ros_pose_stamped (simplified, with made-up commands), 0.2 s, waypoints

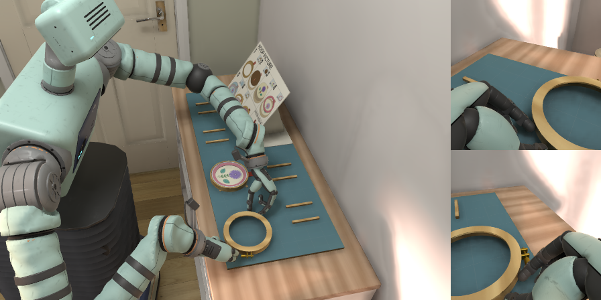R 506 -168 31, 25 59 -77, 85 -51 -11, 9, tips 13 24 105, 13 55 105, 5 37 63. L 576 -44 30, -36 -53 -77, -90 42 13, 9, tips 12 -23 104, 13 -54 105, 5 -37 62. Base. Camera 508 -733 884, -2 73 -68, 100 4 1
right_pose: {position: {x: 0.5061, y: -0.1677, z: 0.0314}, orientation: {x: -0.827, y: -0.449, z: -0.265, w: 0.211}}
right_gripper: {position: 0.0092}
right_thumb: {thumb_x: 0.0129, thumb_y: 0.0238, thumb_z: 0.1045}
right_index: {index_x: 0.0126, index_y: 0.0546, index_z: 0.1049}
right_middle: {middle_x: 0.0051, middle_y: 0.0366, middle_z: 0.0629}
left_pose: {position: {x: 0.5760, y: -0.0441, z: 0.0302}, orientation: {x: 0.524, y: -0.781, z: 0.127, w: 0.314}}
left_gripper: {position: 0.0091}
left_thumb: {thumb_x: 0.0125, thumb_y: -0.0235, thumb_z: 0.1044}
left_index: {index_x: 0.0126, index_y: -0.0538, index_z: 0.1054}
left_middle: {middle_x: 0.0051, middle_y: -0.0365, middle_z: 0.0624}
base: {forward: 0.0000, left: 0.0000, turn_left: 0.000}

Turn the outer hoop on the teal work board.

right_pose: {position: {x: 0.5143, y: -0.1718, z: 0.0327}, orientation: {x: -0.792, y: -0.506, z: -0.253, w: 0.228}}
right_gripper: {position: 0.0090}
right_thumb: {thumb_x: 0.0130, thumb_y: 0.0239, thumb_z: 0.1045}
right_index: {index_x: 0.0133, index_y: 0.0540, index_z: 0.1049}
right_middle: {middle_x: 0.0051, middle_y: 0.0364, middle_z: 0.0633}
left_pose: {position: {x: 0.5648, y: -0.0446, z: 0.0306}, orientation: {x: 0.566, y: -0.750, z: 0.148, w: 0.308}}
left_gripper: {position: 0.0082}
left_thumb: {thumb_x: 0.0124, thumb_y: -0.0234, thumb_z: 0.1050}
left_index: {index_x: 0.0134, index_y: -0.0517, index_z: 0.1052}
left_middle: {middle_x: 0.0051, middle_y: -0.0365, middle_z: 0.0621}
